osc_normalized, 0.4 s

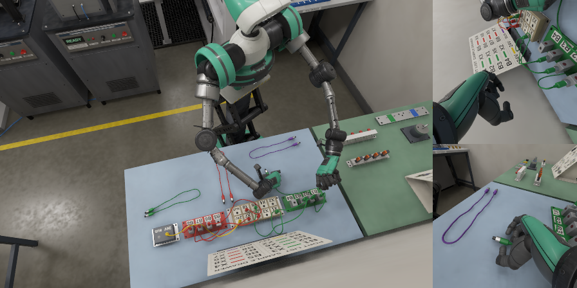R 422 -187 860, -47 18 -87, 35 94 1, 17, tips 17 24 106, 17 70 108, 6 44 74, -10 40 66, -21 39 60. L 671 -101 1064, 85 -15 -50, 17 98 1, 15, tips 17 -26 106, 17 -68 108, 6 -43 74, -10 -40 66, -21 -39 59. Base. Camera 616 -643 2021, -39 27 -88, 62 78 -3

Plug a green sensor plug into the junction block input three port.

[-0.011, 0.003, -0.098, 0.000, 0.000, 0.000, 0.64, 0.000, 0.000, 0.000, 0.000, 0.000, 0.000, 0.000, 0.000, 0.000, 0.000, 0.000, 0.000, 0.000, 0.000, 0.000, 0.000, 0.000, 0.000, 0.000, 0.000, 0.000, 0.70, 0.000, 0.000, 0.000, 0.000, 0.000, 0.000, 0.000, 0.000, 0.000, 0.000, 0.000, 0.000, 0.000, 0.000, 0.000, 0.000, 0.000, 0.000]
